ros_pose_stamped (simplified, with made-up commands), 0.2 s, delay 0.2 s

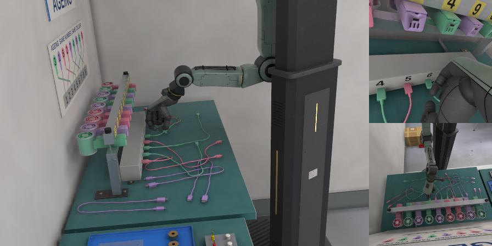R 300 396 53, -17 18 -97, 94 31 -10, 4, tips 22 40 128, 24 73 131, 7 53 90, -13 48 80. Base. Camera -1086 1090 713, 80 -47 -38, -53 -84 -7
pose: {position: {x: 0.3003, y: 0.3958, z: 0.0535}, orientation: {x: -0.585, y: -0.801, z: -0.024, w: 0.122}}
gripper: {position: 0.0037}
thumb: {thumb_x: 0.0220, thumb_y: 0.0399, thumb_z: 0.1285}
index: {index_x: 0.0239, index_y: 0.0729, index_z: 0.1307}
middle: {middle_x: 0.0075, middle_y: 0.0525, middle_z: 0.0897}
ring: {ring_x: -0.0134, ring_y: 0.0483, ring_z: 0.0797}
base: {forward: 0.0000, left: 0.0000, turn_left: 0.000}

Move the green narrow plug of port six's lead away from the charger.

pose: {position: {x: 0.3329, y: 0.3738, z: 0.0535}, orientation: {x: -0.437, y: -0.893, z: -0.014, w: 0.105}}
gripper: {position: 0.0036}
thumb: {thumb_x: 0.0221, thumb_y: 0.0400, thumb_z: 0.1291}
index: {index_x: 0.0238, index_y: 0.0724, index_z: 0.1306}
middle: {middle_x: 0.0074, middle_y: 0.0528, middle_z: 0.0899}
ring: {ring_x: -0.0134, ring_y: 0.0482, ring_z: 0.0794}
base: {forward: 0.0001, left: 0.0000, turn_left: 0.000}
